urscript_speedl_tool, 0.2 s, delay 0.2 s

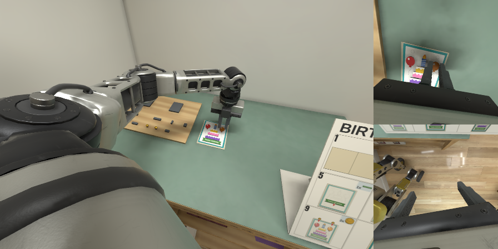R 388 286 -104, 0 100 0, 100 0 -7, 100. L 150 450 465, 0 100 0, 95 0 -30, 16. Base. Head 49 44. Camera 1324, 0 69 72, 100 0 0

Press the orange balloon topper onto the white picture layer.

speedl(in_tool([0.000, 0.000, 0.000, 0.00, 0.00, 0.00]), a=5) # right
rq_move(24) # right
speedl(in_tool([-0.028, 0.036, -0.002, -0.29, -0.29, -0.04]), a=5) # left
rq_move(219) # left
set_base([0.000, 0.000, 0.00])
set_head([0.00, 0.00])
